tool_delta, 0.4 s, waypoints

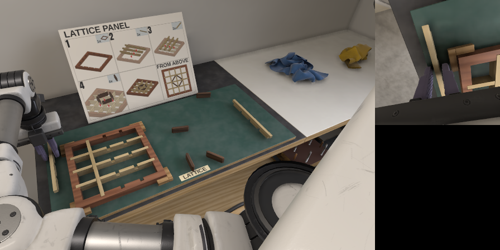R -376 535 466, 0 100 0, 89 0 45, 19. Camera 567, 1 67 74, 100 -2 0

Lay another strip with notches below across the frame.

R500501501500500500481
